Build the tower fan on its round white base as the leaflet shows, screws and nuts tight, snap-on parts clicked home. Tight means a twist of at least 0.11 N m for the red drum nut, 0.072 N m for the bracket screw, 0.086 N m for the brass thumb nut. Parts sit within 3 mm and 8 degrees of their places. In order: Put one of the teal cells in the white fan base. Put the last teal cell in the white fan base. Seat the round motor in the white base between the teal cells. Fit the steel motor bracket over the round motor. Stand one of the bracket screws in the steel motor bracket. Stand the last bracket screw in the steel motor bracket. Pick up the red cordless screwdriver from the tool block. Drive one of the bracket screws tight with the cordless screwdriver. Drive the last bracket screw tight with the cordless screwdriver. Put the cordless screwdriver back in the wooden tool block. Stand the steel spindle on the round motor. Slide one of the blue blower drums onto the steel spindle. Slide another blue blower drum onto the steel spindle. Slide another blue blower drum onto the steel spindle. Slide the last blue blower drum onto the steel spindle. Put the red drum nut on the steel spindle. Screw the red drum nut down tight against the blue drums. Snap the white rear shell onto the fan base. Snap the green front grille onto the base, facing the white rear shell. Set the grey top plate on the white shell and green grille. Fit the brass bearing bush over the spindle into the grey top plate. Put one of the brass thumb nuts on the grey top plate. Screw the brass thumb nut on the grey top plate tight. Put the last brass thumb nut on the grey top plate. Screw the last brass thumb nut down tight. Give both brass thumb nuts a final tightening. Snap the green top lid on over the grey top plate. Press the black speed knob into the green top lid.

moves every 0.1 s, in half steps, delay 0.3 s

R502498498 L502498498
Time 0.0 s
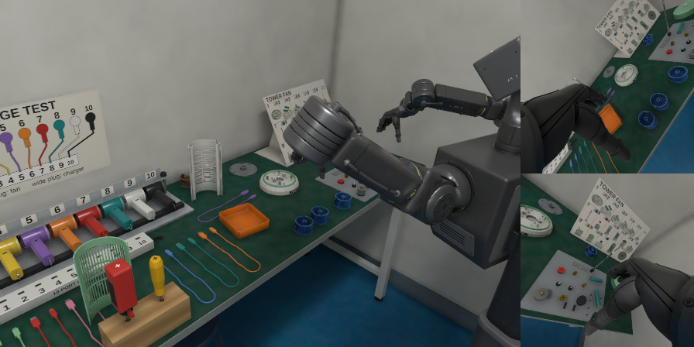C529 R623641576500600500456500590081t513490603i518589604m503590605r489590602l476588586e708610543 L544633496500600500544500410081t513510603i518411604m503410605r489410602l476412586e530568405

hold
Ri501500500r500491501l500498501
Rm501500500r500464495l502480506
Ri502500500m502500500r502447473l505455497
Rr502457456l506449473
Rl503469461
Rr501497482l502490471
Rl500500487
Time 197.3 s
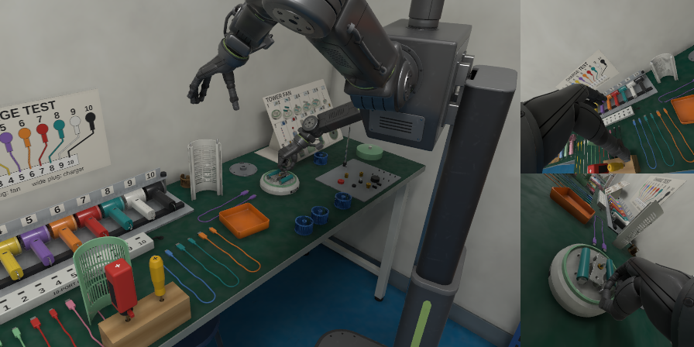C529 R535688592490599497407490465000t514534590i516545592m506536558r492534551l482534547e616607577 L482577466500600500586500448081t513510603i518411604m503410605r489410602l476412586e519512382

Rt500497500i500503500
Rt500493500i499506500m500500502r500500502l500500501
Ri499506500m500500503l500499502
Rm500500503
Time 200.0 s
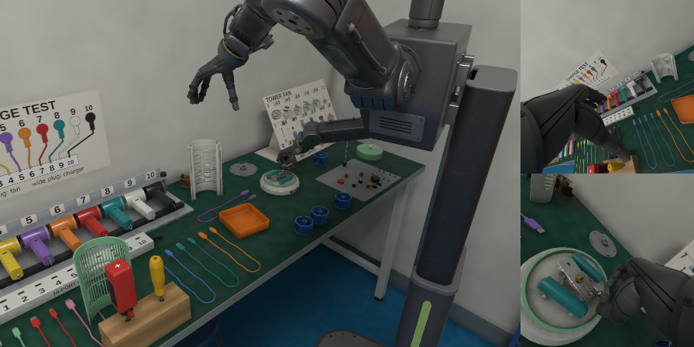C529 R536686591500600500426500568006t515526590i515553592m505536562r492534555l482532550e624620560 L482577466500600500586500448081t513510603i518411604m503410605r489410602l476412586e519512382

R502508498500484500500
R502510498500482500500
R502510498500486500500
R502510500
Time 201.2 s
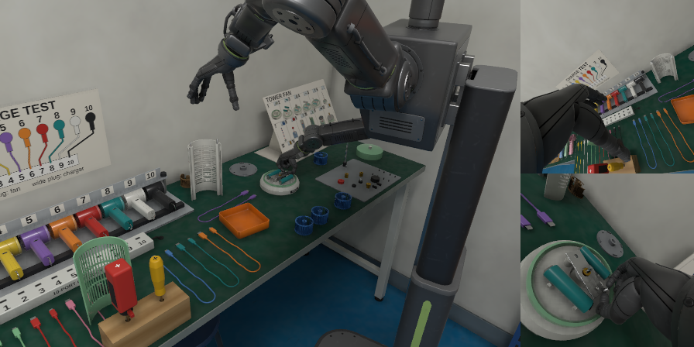C529 R536690591500600500420500561006t515526590i515553592m505536562r492534555l482532550e623620561 L482577466500600500586500448081t513510603i518411604m503410605r489410602l476412586e519512382

R500500500i501495500
Ri500495500
Rt500502500i500495500
Rt500502500i500495500
Rt500502500i501495499
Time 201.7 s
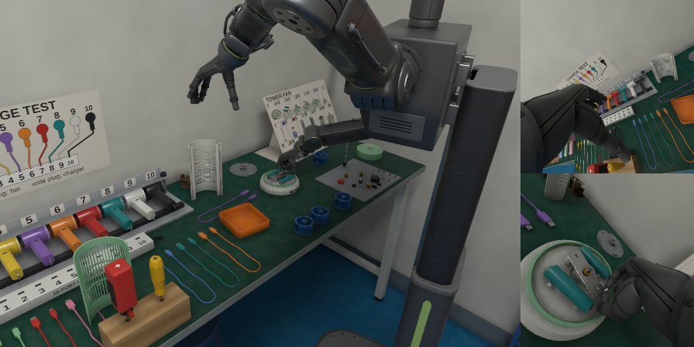C529 R536690591500600500420500561001t515530590i516550592m505536562r492534555l482532550e623620561 L482577466500600500586500448081t513510603i518411604m503410605r489410602l476412586e519512382

Rt500503500i500499499
Rt500501499i500497498
Rt500503498i501495497m500500498r500500498l500500498
Rm500500497l501500498
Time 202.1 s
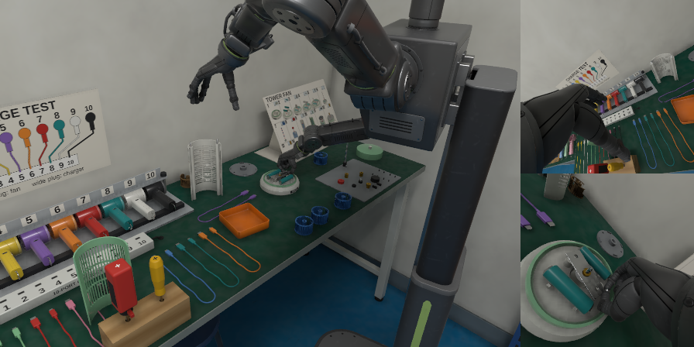C529 R536690591500600500420500561000t515531590i516546592m505536562r492534555l482532550e623620561 L482577466500600500586500448081t513510603i518411604m503410605r489410602l476412586e519512382

Rr499500498l501500498
Rm500500497r499500498l501500498
Rr500500498l500500498
Rm500500497r500500498l500500498
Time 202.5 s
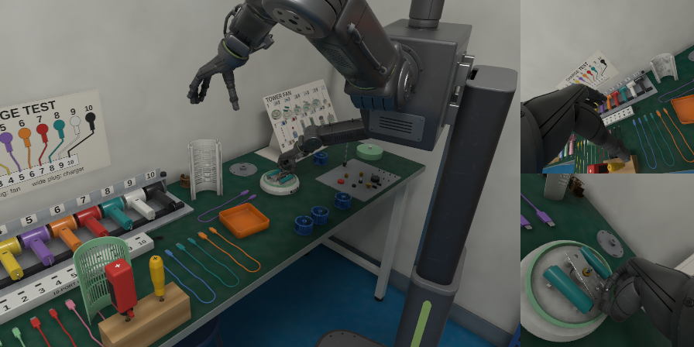C529 R536690591500600500420500561000t515531590i516546592m505536560r492534553l483532548e623620561 L482577466500600500586500448081t513510603i518411604m503410605r489410602l476412586e519512382

hold
Rm500500498r500500498l500501498
hold
Rt501503499m500501498r500501498
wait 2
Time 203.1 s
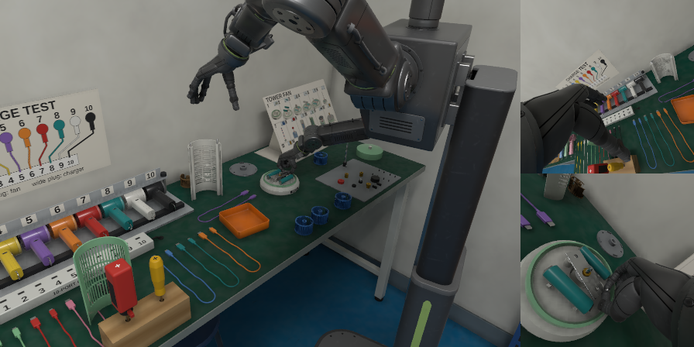C529 R536690591500600500420500561000t515531590i516546592m505536556r492534550l482533545e623620561 L482577466500600500586500448081t513510603i518411604m503410605r489410602l476412586e519512382

R504494500
R506486503
R510468501502500498500
R519456496509502493500
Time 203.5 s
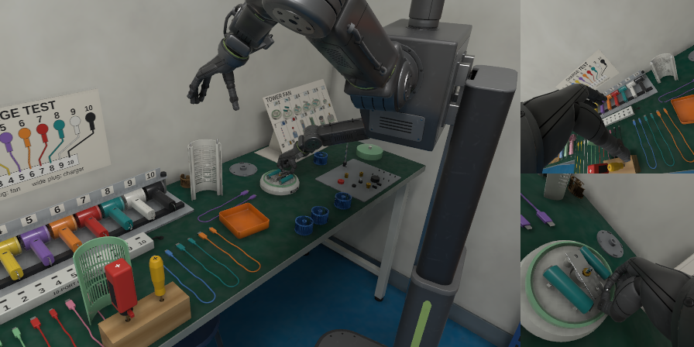C529 R536690591500600500420500561000t515531590i516545592m505537554r492535549l482533544e623620561 L482577466500600500586500448081t513510603i518411604m503410605r489410602l476412586e519512382

R541462481522506480500
R564476467536510466500
R582488457547514457500
R588494452554516452500
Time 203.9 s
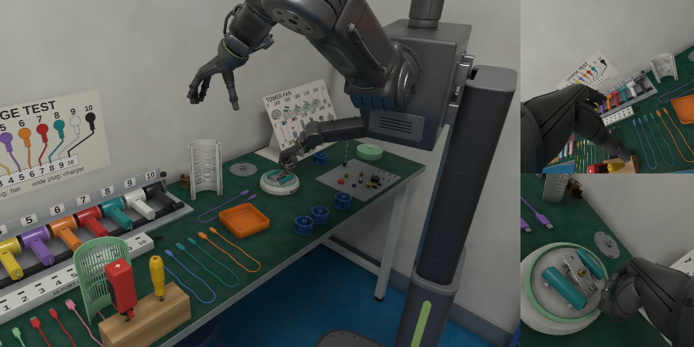C529 R538685591502600503421500561000t515532590i516544591m505537554r492535549l482533544e625619562 L482577466500600500586500448081t513510603i518411604m503410605r489410602l476412586e519512382

R586500452556518452500e508534428
R582510453554518454500e499540409
R568528456547516457500e484542397
R553546458541514461500e468540394
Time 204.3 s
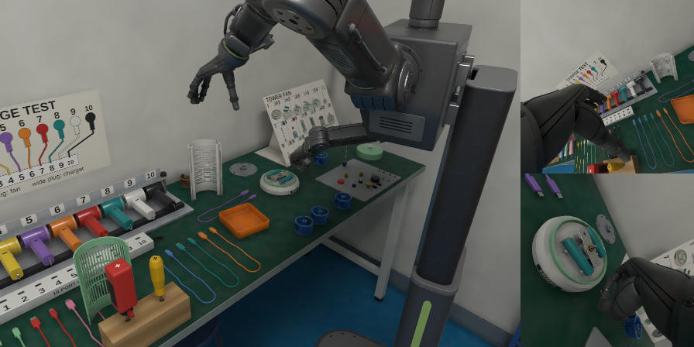C529 R551683585526593527425502567000t515532590i516544591m505537554r492535549l482533544e630621556 L482577466500600500586500448081t513510603i518411604m503410605r489410602l476412586e519512382

R539556462534510466500e459532405
R528556469525508473500e457524420
R517548478516504482500e466514448
R508536487
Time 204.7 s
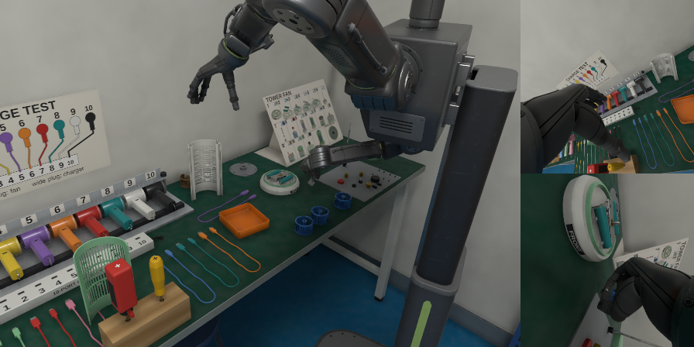C529 R562688580548575545432500573000t515532590i516544591m505537554r492535549l482533544e629627542 L482577466500600500586500448081t513510603i518411604m503410605r489410602l476412586e519512382

R505520495502500496500
hold
hold
R502502500
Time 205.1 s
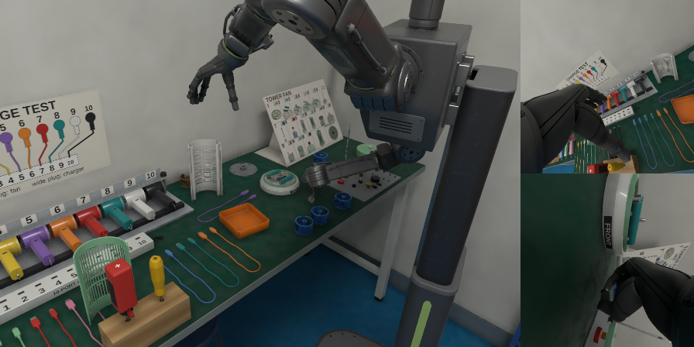C529 R565695576557565550434500575000t515532590i516544591m505537554r492535549l482533544e623631532 L482577465500600500586500448081t513510603i518411604m503410605r489410602l476412586e519512382

hold
hold
hold
hold
hold
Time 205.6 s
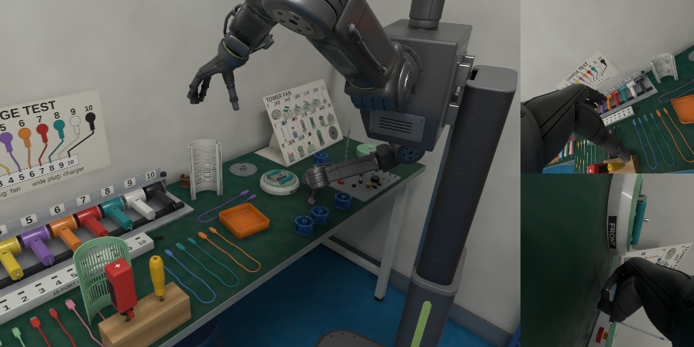C529 R565696576557565550434500575000t515532590i516544591m505537554r492535549l482533544e622631531 L482577466500600500586500448081t513510603i518411604m503410605r489410602l476412586e519512382

hold
R502500502
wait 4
R502500500
R502502500
hold
R502502500
Rt500504498i500497499r500501499l500501499
hold
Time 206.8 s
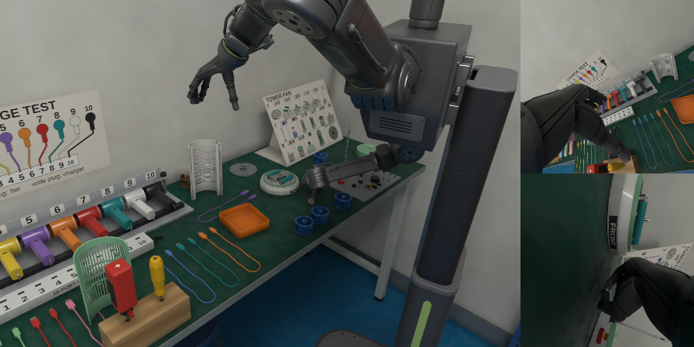C529 R565696577557565550434500575000t515532590i516544591m505537554r492535549l482533544e622631531 L482577466500600500586500448081t513510603i518411604m503410605r489410602l476412586e519512382

hold
Rt500502499i500499499
Rt501500500i500500499r500499500l500499501
Rt500499500i500501500
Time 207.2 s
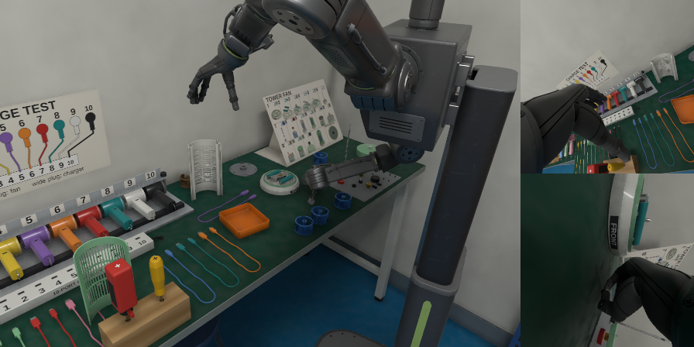C529 R565696577557565550434500575000t515532590i516544592m505537554r492536548l482534544e622631531 L482577466500600500586500448081t513510603i518411604m503410605r489410602l476412586e519512382

Rt500498500i500501500
Rt500497500i500502500
Rt500497500i500503500
Rt500494501i499508500m500499503r500500503l501500501
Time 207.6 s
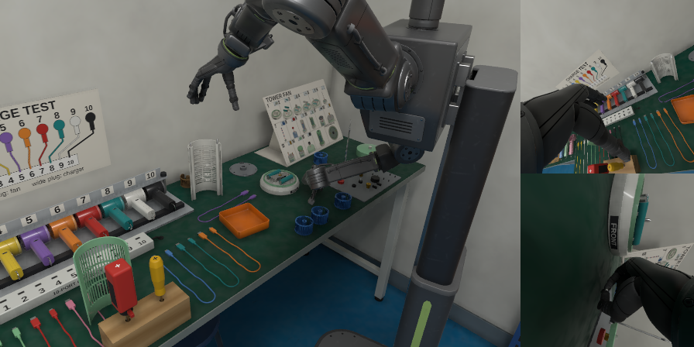C529 R565696577557565550434500575000t515531590i516546592m505537554r492535548l482534544e622631531 L482577466500600500586500448081t513510603i518411604m503410605r489410602l476412586e519512382

Rm500500505r500499503l501499502
Ri499505500m500500505l500499504
Rm500500505r500500502
Rr500500502
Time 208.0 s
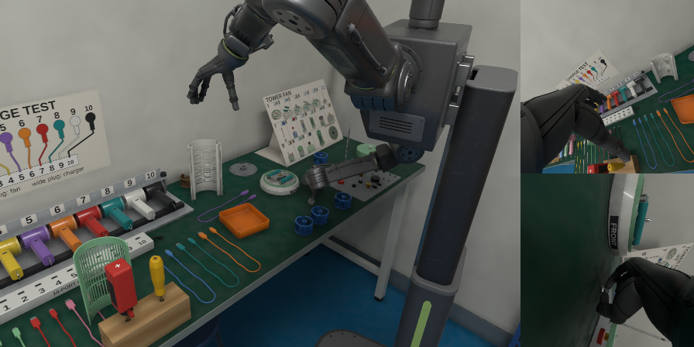C529 R565696577557565550434500575005t515526590i515551591m505537556r492535550l482533545e622631531 L482577466500600500586500448081t513510603i518411604m503410605r489410602l476412586e519512382

Rl501500501
Rm500500501r500500502l501500501
hold
R502494498r500500502l500500501
R502482498500500502500e509500491
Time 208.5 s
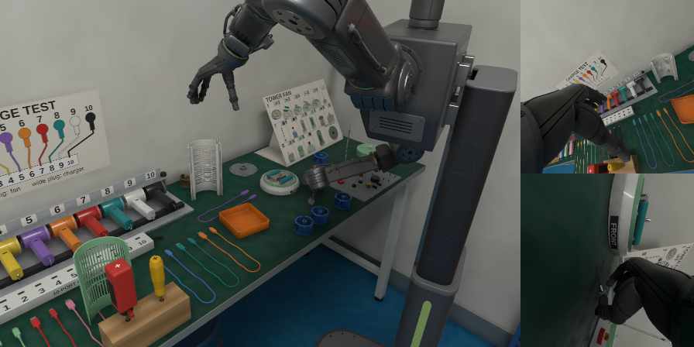C529 R565696577557565550434500575009t515524591i515555592m505536562r492534553l482532549e622631531 L482577466500600500586500448081t513510603i518411604m503410605r489410602l476412586e519512382

R502472500491500509500e526498483
R504468500479498522500e546496485
R506468501468498534500e560492485
R508468503461496544500e569490482
R506468503458496549500
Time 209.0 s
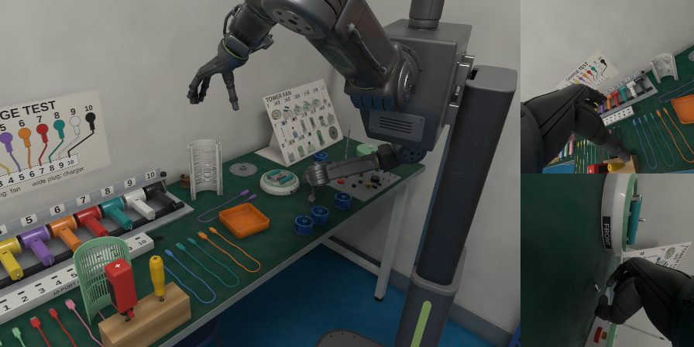C529 R564694576555568548434501575009t515524591i515555592m505536562r492534555l482532550e624631530 L482577466500600500586500448081t513510603i518411604m503410605r489410602l476412586e519512382

R505468505456496551500
R505470505454496551500
R505470505453496553500
R506474503461496544500
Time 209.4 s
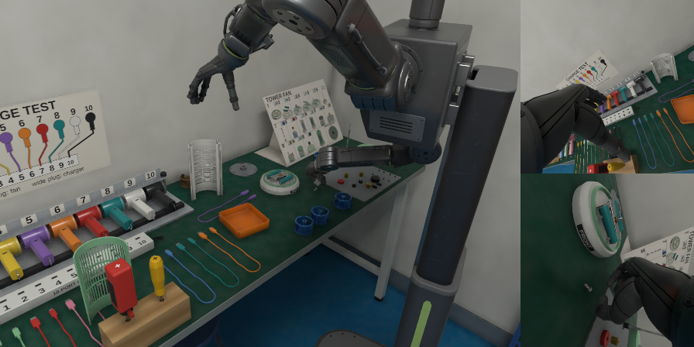C529 R565689576536588531432501574009t515524591i515555592m505536562r492534555l482532550e634629528 L482577465500600500586500448081t513510603i518411604m503410605r489410602l476412586e519512382

R504482502474498529500
hold
hold
hold
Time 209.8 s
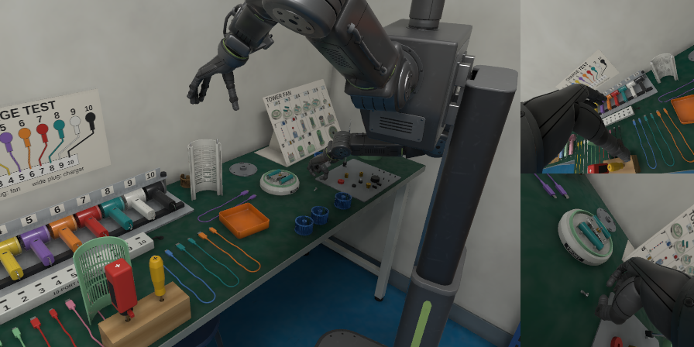C529 R564686576512599511431501572009t515524591i515555592m505536562r492534555l482532550e645625532 L482577466500600500586500448081t513510603i518411604m503410605r489410602l476412586e519512383

hold
R467482506500508502500t499497500i499503500
R432466512497514506500
R405458517495520505500
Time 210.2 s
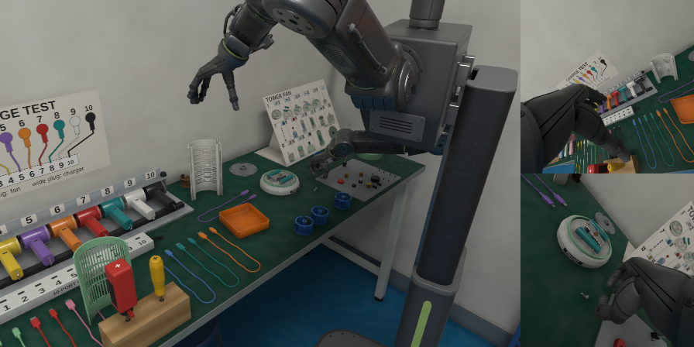C529 R564685576506600506430500572009t515524591i515555592m505536562r492534555l482532550e648624533 L482577466500600500586500448081t513510603i518411604m503410605r489410602l476412586e519512383

R395462520495522505500i500501500
R391476519495520505500
R391490517495518507500e388516511
R397504516497516508500e398506528
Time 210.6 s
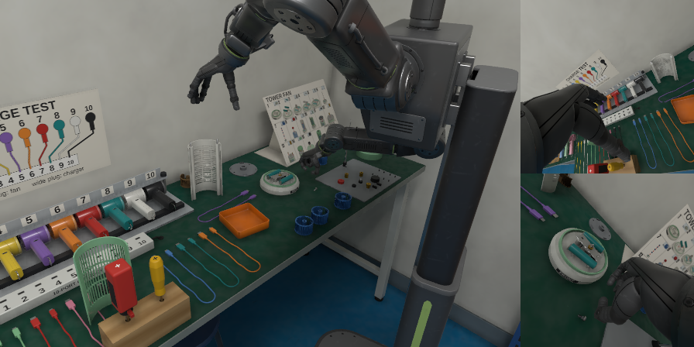C529 R554680578504600504436500577013t514521591i514558592m505536562r492534555l482532550e640627533 L482577466500600500586500448081t513510603i518411604m503410605r489410602l476412586e519512383

R408516515497514506500e413496540
R436528513500510504500e437494537
R467536508e464492530
R490530503e486494518
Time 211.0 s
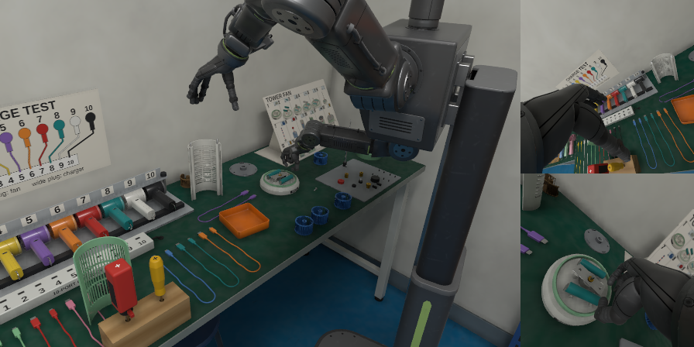C529 R536679581501600501444500583014t514521591i514558592m505536562r492534555l482532550e622630535 L482577466500600500586500448081t513510603i518411604m503410605r489410602l476412586e519512382

hold
hold
hold
hold
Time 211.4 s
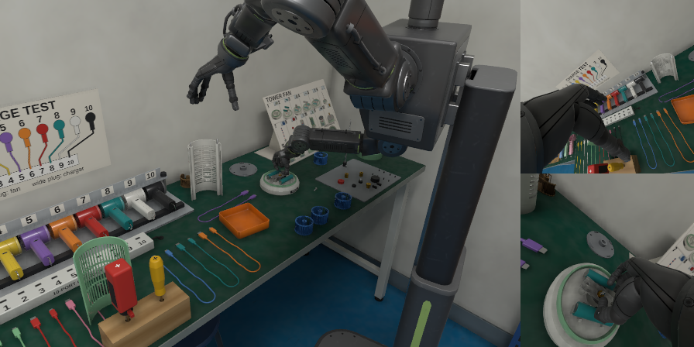C529 R529684582500600501447500585014t514521591i514558592m505536562r492534555l482532550e614629540 L482577466500600500586500448081t513510603i518411604m503410605r489410602l476412586e519512382

hold
R502502500
R504506500498500500500
R504510500
R504512502
R502510502
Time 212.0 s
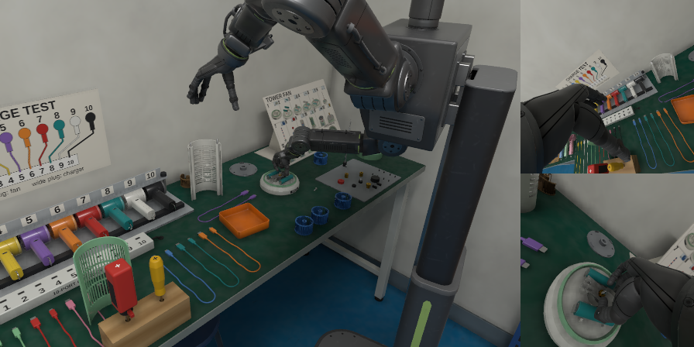C529 R529685582500600501447499585014t514521591i514558592m505536562r492534555l482532550e614629541 L482577466500600500586500448081t513510603i518411604m503410605r489410602l476412586e519512382

R502508500
R502508500
hold
R502498500
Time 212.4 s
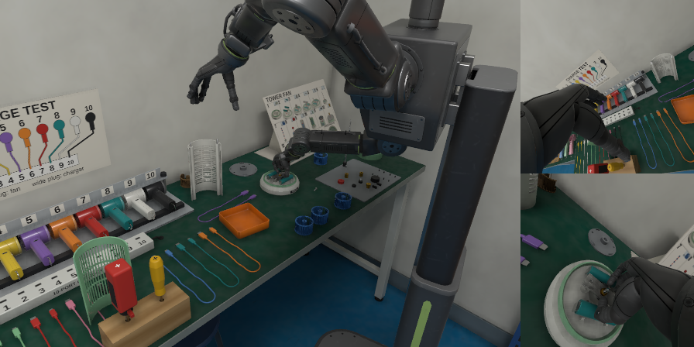C529 R530687582500600500447500585014t514521591i514558592m505536562r492534555l482532550e614629541 L482577466500600500586500448081t513510603i518411604m503410605r489410602l476412586e519512382

hold
hold
hold
hold
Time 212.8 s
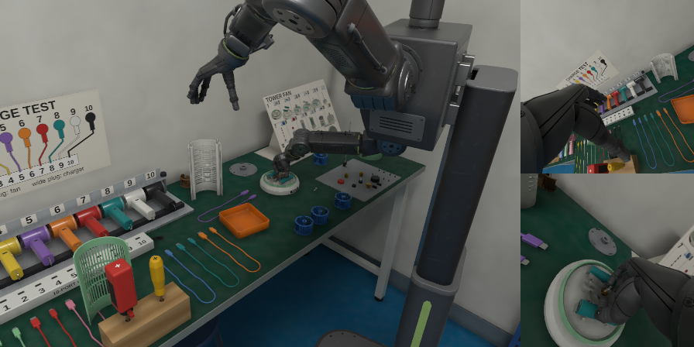C529 R530687582500600500447500585014t514521591i514558591m505536562r492534555l482532550e613629541 L482577465500600500586500448081t513510603i518411604m503410605r489410602l476412586e519512382

hold
Rt500501500i500499500
Rt501505500i501495500
R502500500
Ri500495500
Rt500500499i500498499
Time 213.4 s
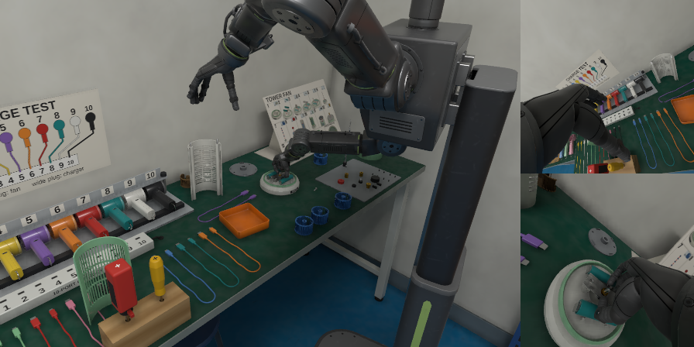C529 R530687582500600500447500585013t514521591i514558592m505536562r492534555l482532550e613629541 L482577466500600500586500448081t513510603i518411604m503410605r489410602l476412586e519512382

Rt500503498i500496498m500500499r500500499l500501499
Rt500506497i501494497m500500497r500500497l501500498
Rl501500498
Rt501507497i501493497m500500497r500500498l501500498
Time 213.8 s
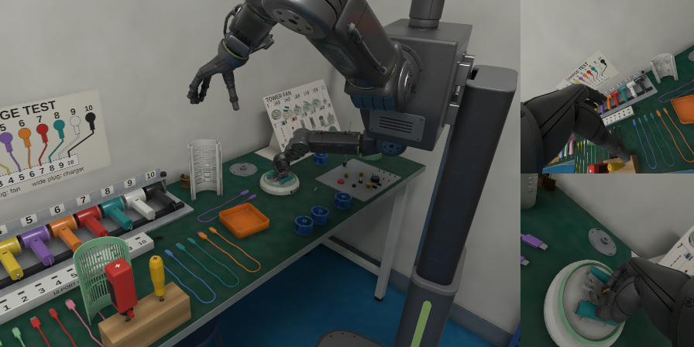C529 R530687582500600500447500585010t514523591i514555592m505536562r492534555l482532550e613629541 L482577466500600500586500448081t513510603i518411604m503410605r489410602l476412586e519512382

Rt501506498i501495499m500500497r500500498l500500498
Rr500500498l500500498
Rm500500497r500500498l500500498
Rt501507497r500500498l500500498
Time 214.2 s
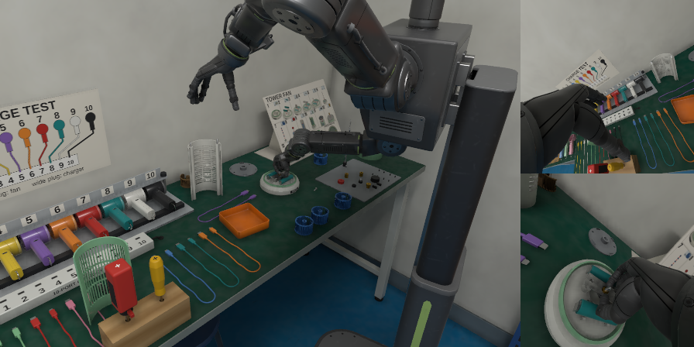C529 R530687582500600500447500585006t514525590i515551590m505536559r492534552l483533548e613629540 L482577466500600500586500448081t513510603i518411604m503410605r489410602l476412586e519512382

Rm500500498r500500498l500501498
Rm500501498
Rr499501498
Rl500501499
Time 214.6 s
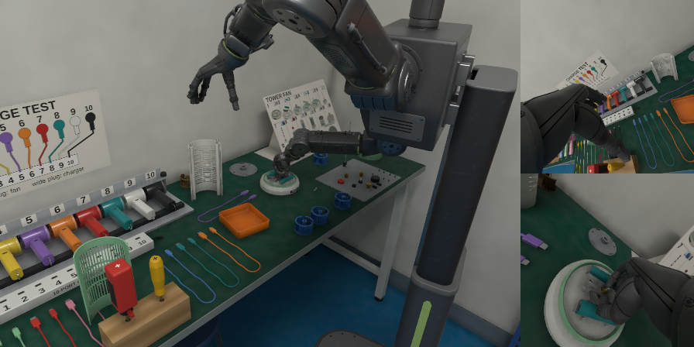C529 R530687582500600500447500585006t514525590i516550591m505536555r492534549l482533545e613629540 L482577466500600500586500448081t513510603i518411604m503410605r489410602l476412586e519512382

Rm500501499
Rr500501499
Rl500501500
Rr500501500
Rr500501500
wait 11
Rt501506497
Rt500503499i500498499
Rt500499500i500501500
hold
Rt500498500i500502500
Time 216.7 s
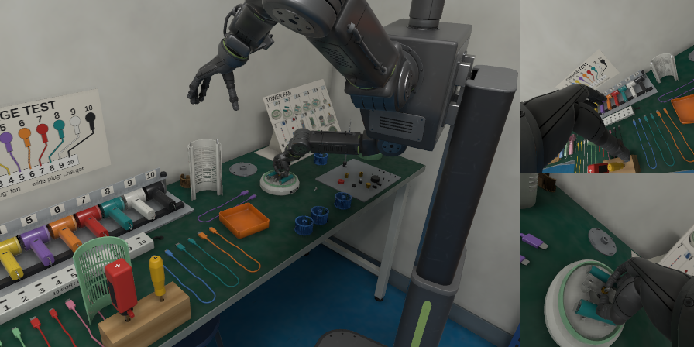C529 R530687582500600500447500585006t514525590i516550591m505538553r492536547l482535543e613629540 L482577466500600500586500448081t513510603i518411604m503410605r489410602l476412586e519512382

R502498500t500497500i500503500
Rt500496500i500504500
Ri499506501m500499504r500500502l500500502
Rt500499500m500500505r500499503l500498504
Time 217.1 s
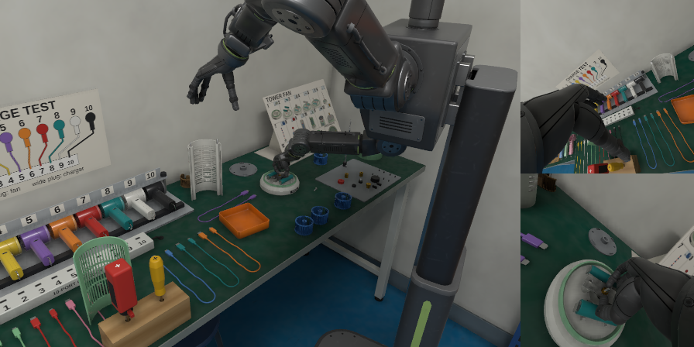C529 R530687582500600500447500585009t514523591i515551591m505538553r492536547l482535543e613629541 L482577466500600500586500448081t513510603i518411604m503410605r489410602l476412586e519512382

Rm500500505r500497504l500499503
Rm500500505r500498505l501498504
Rm500499504r500500503l501499503
Rm500499504r500501503
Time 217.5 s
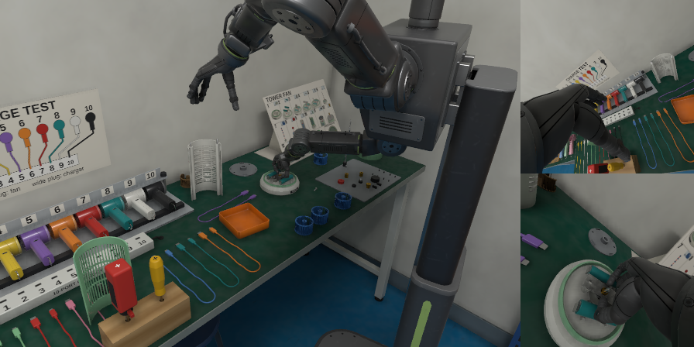C529 R530687582500600500447500585015t514520591i515557592m505538557r492535550l482534546e614629540 L482577466500600500586500448081t513510603i518411604m503410605r489410602l476412586e519512382

R502500500500494500500r500500502l500500502
R502502500500484500500l500500501
R502502500500476500500
R500504500500470500500r500500501
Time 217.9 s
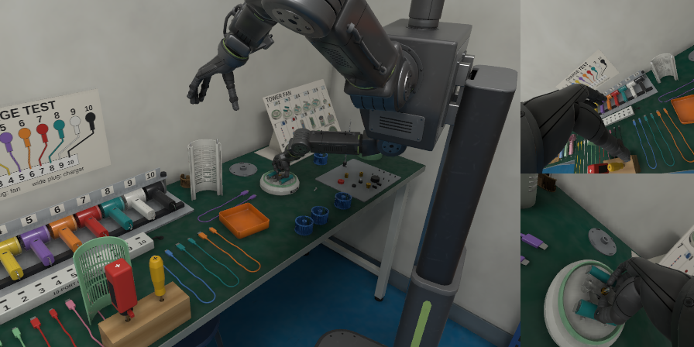C529 R530687582500600500447500585014t514520591i514558592m505537562r492534554l482533549e614629541 L482577466500600500586500448081t513510603i518411604m503410605r489410602l476412586e519512382

R502504502500476502500
R502504502500484502500
Ri499502500
hold
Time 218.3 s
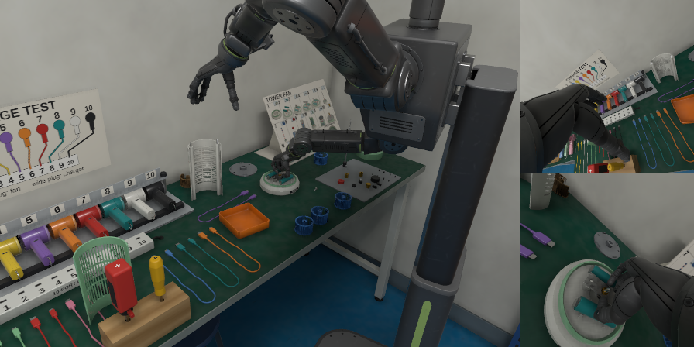C529 R529687582500600500437500577014t515521590i514557591m505537562r492534555l482533550e615628543 L482577465500600500586500448081t513510603i518411604m503410605r489410602l476412586e519512382

hold
Ri499502501
Rt499503500i500498501
Rt499505500i500496501
Rt500505500
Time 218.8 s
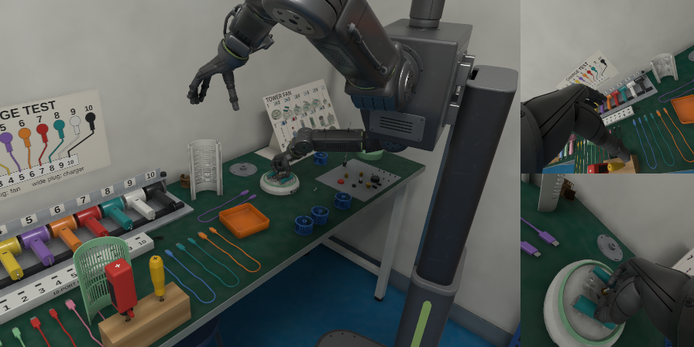C529 R529687582500600500433500574014t515521590i514558591m505537562r492534556l482533550e617627545 L482577465500600500586500448081t513510603i518411604m503410605r489410602l476412586e519512382

Rt500499500i500495500
Ri500499500
Rt500502499i500497499m500500499r500500499l500500499
Rt501506498i501495498m500500497r500500497l500500498
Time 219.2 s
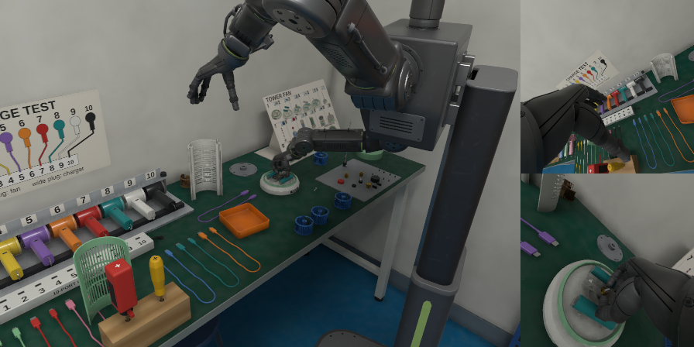C529 R529687582499600501433499574010t514523591i514555592m505537562r492534556l482533550e617627545 L482577465500600500586500448081t513510603i518411604m503410605r489410602l476412586e519512382

Rt501507497i501494497l501500498
Rm500500497l501501498
Rt500507497i501493497m500500497r500500498l501501498
Rr500500498
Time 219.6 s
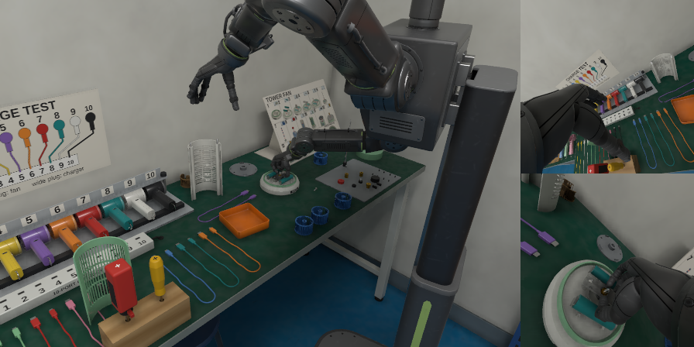C529 R529687582499600501433499574011t514522591i515555591m505537561r492534554l482533549e617627545 L482577466500600500586500448081t513510603i518411604m503410605r489410602l476412586e519512382

Rm500500497r500500498l500500498
hold
Rm500500498r500500498l500500498
Rm500500498r500500498
hold
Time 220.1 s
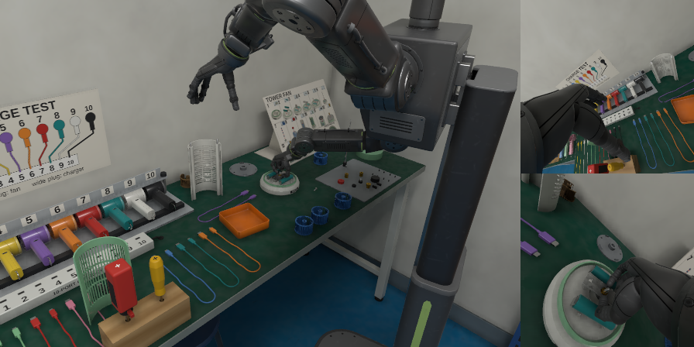C529 R529687582499600501433499574010t514523590i515555591m505537556r492534551l482534546e617627545 L482577465500600500586500448081t513510603i518411604m503410605r489410602l476412586e519512382

hold
R502502498498496498500m500501499r500501499l500501499
R504502498498492498500
R504502498498488498500
R504502498500486500500
Rr499501499
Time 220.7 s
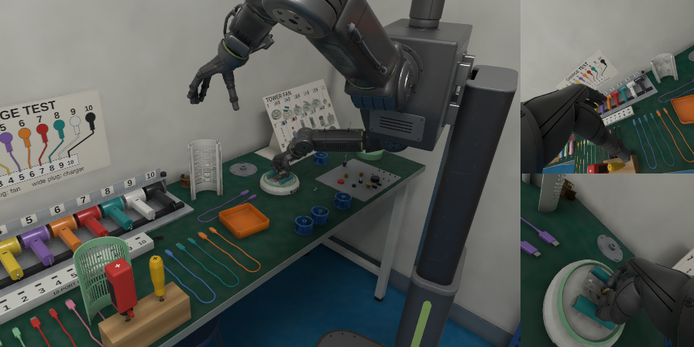C529 R529687582500600500432499573011t514523590i514555591m505537553r492534548l482534544e617627545 L482577466500600500586500448081t513510603i518411604m503410605r489410602l476412586e519512382

hold
hold
hold
Rt500503499i500496499
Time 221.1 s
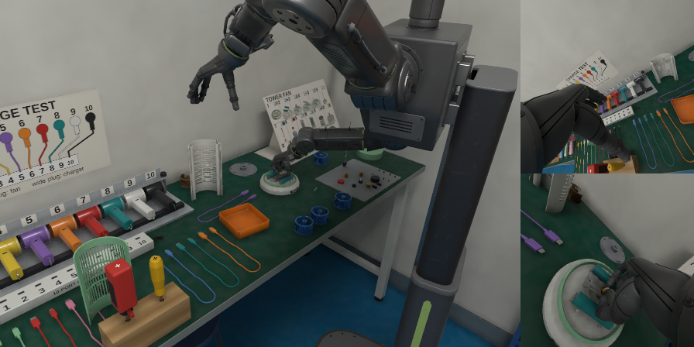C529 R530687582500600501428499569011t514523590i514555591m505538553r492535548l482535543e618627547 L482577466500600500586500448081t513510603i518411604m503410605r489410602l476412586e519512382

Rt501500500i500499500
Rt500499500i500501500
Rt500498500i500502500
hold
hold
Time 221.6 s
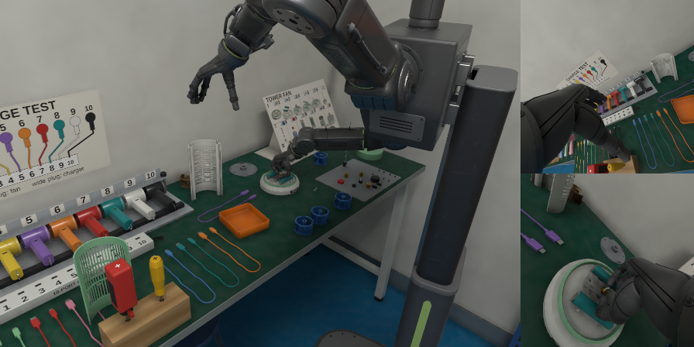C529 R530687582500600501427499569011t514523591i514555592m505538553r491535547l482535543e618627548 L482577466500600500586500448081t513510603i518411604m503410605r489410602l476412586e519512382

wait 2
R502496500t500497501i500502500
R502486498
R502466500
R502442500t500501500m500499503r500500501l500500501
R502440500m500499506r501498503
